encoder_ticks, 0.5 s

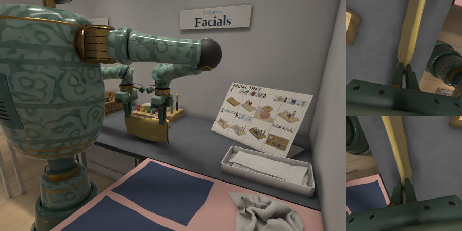R joints 89 66 -109 131 98 -88 3, 331 -272 131, -1 0 -100, 100 0 -1, 8. L joints 69 1 -87 100 104 -119 47, 331 -69 130, 1 0 -100, -100 0 -1, 8. Torso joints 375. Base. Camera -417 -748 448, 83 47 -31, 49 -87 1
3066,2797,809,3534,3166,1052,2086,8,2837,2063,1057,3184,3237,695,2582,8,375,0,0,2048

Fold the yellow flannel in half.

3091,2797,802,3642,3177,1005,2212,7,2871,2097,1037,3312,3291,673,2687,5,375,0,0,2048
